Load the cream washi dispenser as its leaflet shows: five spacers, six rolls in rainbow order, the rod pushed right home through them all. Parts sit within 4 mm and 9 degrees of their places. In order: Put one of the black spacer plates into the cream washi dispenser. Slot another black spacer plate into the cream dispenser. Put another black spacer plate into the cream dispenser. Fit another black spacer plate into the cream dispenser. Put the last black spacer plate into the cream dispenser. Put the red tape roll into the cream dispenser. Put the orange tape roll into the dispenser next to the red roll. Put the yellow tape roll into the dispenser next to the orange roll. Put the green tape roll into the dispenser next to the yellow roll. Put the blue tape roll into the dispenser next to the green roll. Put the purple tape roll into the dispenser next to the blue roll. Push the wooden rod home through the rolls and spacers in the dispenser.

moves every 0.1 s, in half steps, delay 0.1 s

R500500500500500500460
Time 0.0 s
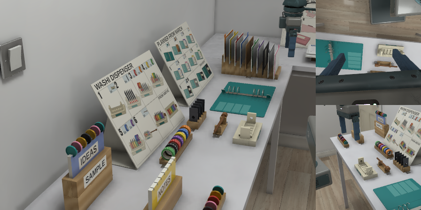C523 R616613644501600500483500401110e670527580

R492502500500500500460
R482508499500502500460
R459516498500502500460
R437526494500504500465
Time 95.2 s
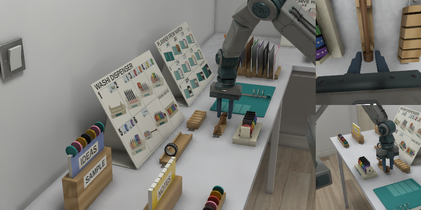C523 R561678644500600499406500535020e580557585

hold
R500494500
R500484500
R500466500
R500444500
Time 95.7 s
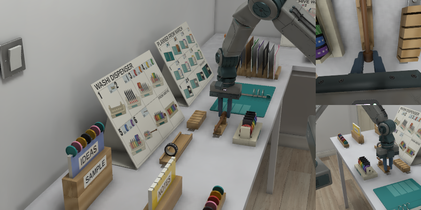C523 R561676644500600499406500535020e582555584

R511430507
R527428517
R547446533
R568472550
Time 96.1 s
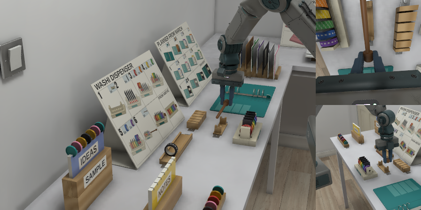C523 R565661646500600499406500534020e589547582

R581494562e516494543
R587500565
R586500561
R586500561
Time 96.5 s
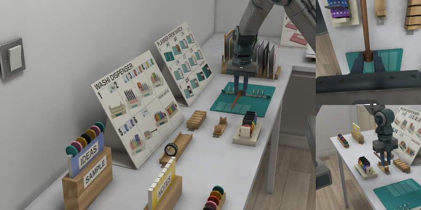C523 R581660659500600499406500535020e593546593

R578504557
R566510548500498500500
R545522532
R524538519
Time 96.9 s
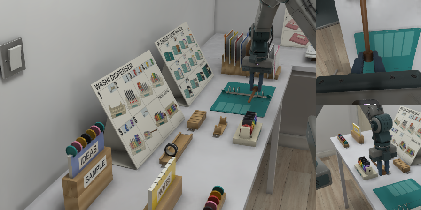C523 R597661670499600499406500534020e596547603

R507548506500500498500
R502552500
R500546500
R500536500
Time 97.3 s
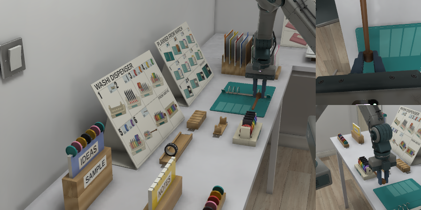C523 R599671671500600499406501534020e593552609

R500522500e489514510
R500510498
hold
hold
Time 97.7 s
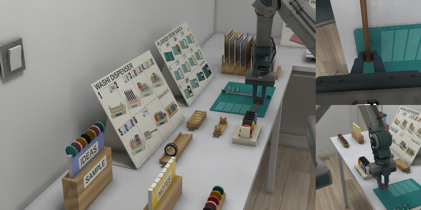C523 R599675671500600499406500534020e592554610

hold
R497500495
R496500491
R495498486
R495498486
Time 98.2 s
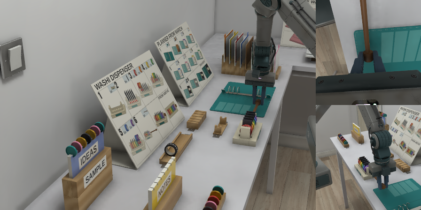C523 R598675670500600499406500534020e592553609

R496500484
R495500486
R495500488
R497500489
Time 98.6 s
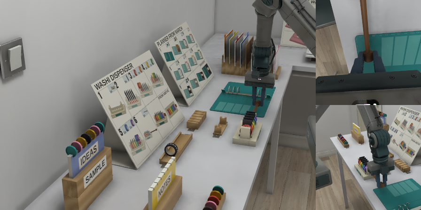C523 R597675667500600499406500534020e592552607

R498500491
hold
hold
hold
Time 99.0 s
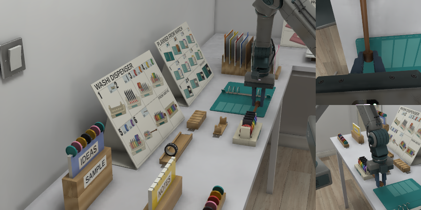C523 R597675666500600499406500534020e592552607

R496500491
R493500480
R488500468
R485498461
R482498456
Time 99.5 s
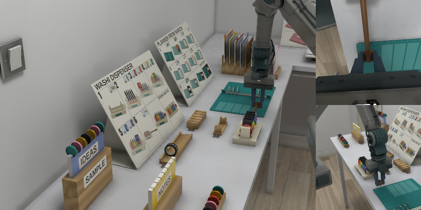C523 R595675661500600499406500534020e592550602

R483500454
R485500455
R484500457
R484500457
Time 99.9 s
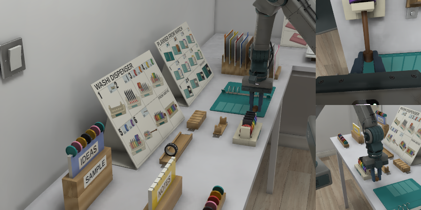C523 R592675651500600499406500534020e592547596

R482500456
R482500456
R486500457
R488500466
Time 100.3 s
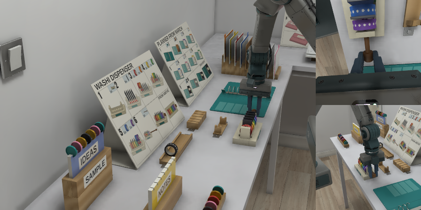C523 R588675642500600499406501534020e593545590

R490500473
R491500479e500498484
R494498484e500498485
R497498489e501500490
